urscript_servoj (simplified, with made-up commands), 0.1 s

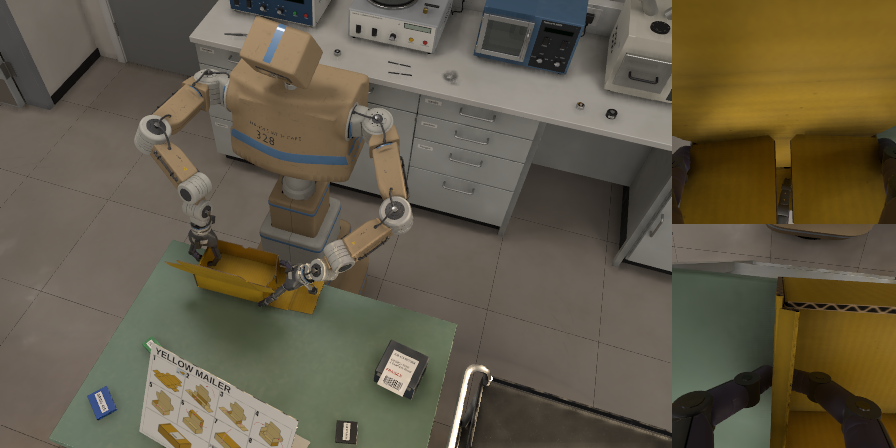R joints 101 12 -117 87 -60 2 73, 456 -136 893, 17 5 -98, -6 100 4, 2, tips 0 -14 143, 0 5 140. L joints 75 33 -97 79 -34 22 -38, 449 77 877, 3 -76 -65, 100 4 0, 126, tips 0 79 143, 0 -78 144. Torso joints 517. Base. Camera 1348 585 2506, -58 -19 -79, -32 95 1
right: servoj([1.7713, 0.2022, -2.0450, 1.5266, -1.0536, 0.0425, 1.2765])
right: rq_move(250)
right: set_thumb([0.000, -0.014, 0.143])
right: set_index([0.000, 0.005, 0.140])
left: servoj([1.3042, 0.5720, -1.6930, 1.3828, -0.6018, 0.3889, -0.6692])
left: rq_move(0)
left: set_thumb([0.000, 0.079, 0.143])
left: set_index([0.000, -0.078, 0.144])
set_torso([0.517])
set_base([0.000, 0.000, 0.0000])

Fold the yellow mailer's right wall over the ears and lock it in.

right: servoj([1.7689, 0.1062, -2.0719, 1.4657, -1.1169, 0.0435, 1.2996])
right: rq_move(255)
right: set_thumb([0.000, 0.014, 0.126])
right: set_index([0.000, -0.021, 0.125])
left: servoj([1.3072, 0.5684, -1.6952, 1.3756, -0.6062, 0.3985, -0.6715])
left: rq_move(1)
left: set_thumb([0.000, 0.046, 0.152])
left: set_index([0.000, -0.027, 0.151])
set_base([0.000, 0.000, 0.0001])
